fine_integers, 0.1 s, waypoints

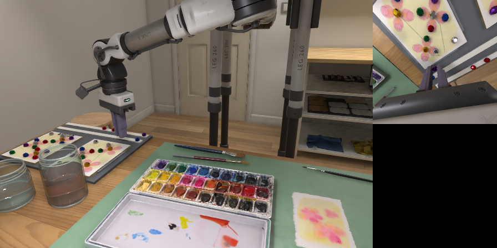R 566 -341 48, -1 1 -100, -48 -88 0, 13. Base. Camera 1180 48 350, -88 -28 -37, -29 96 -3
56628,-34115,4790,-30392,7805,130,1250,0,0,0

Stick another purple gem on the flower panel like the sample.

62524,-34181,4717,-30405,7846,165,0,12,47,1
